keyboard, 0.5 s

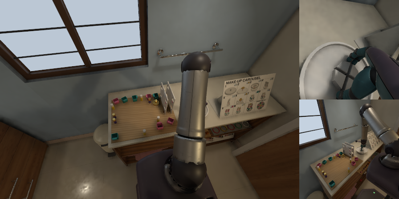R 365 792 541, 0 100 0, 77 0 64, 75, tips 15 1 125, 24 91 125, 6 91 125, -10 42 59, -22 41 53. Base. Head -11 52. Camera 853, 0 79 61, 100 0 0

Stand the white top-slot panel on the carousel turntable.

> a15 r36 w5 k3 q5 j1 x1 index 0 -1 0 ring 0 0 4 little 0 -1 4
